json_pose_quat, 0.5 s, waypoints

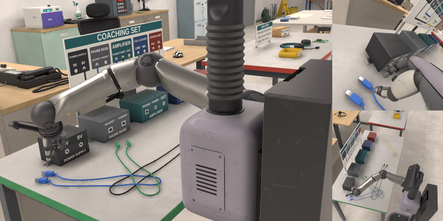R 632 -19 74, 24 11 -97, 44 -90 0, 13, tips 12 21 105, 13 57 105, 5 37 62, -9 34 55. Base. Camera -232 568 546, 56 -76 -34, -82 -57 -6
{"arm": {"position": [0.632, -0.019, 0.074], "rotation": [0.028, -0.966, -0.222, -0.129], "gripper": 0.013, "thumb": [0.012, 0.021, 0.105], "index": [0.013, 0.057, 0.105], "middle": [0.005, 0.037, 0.062], "ring": [-0.009, 0.034, 0.055]}, "base": [0.000, 0.000, 0.000]}

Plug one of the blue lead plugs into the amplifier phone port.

{"arm": {"position": [0.643, -0.018, 0.008], "rotation": [0.028, -0.967, -0.218, -0.127], "middle": [0.005, 0.037, 0.063], "ring": [-0.009, 0.034, 0.056]}}
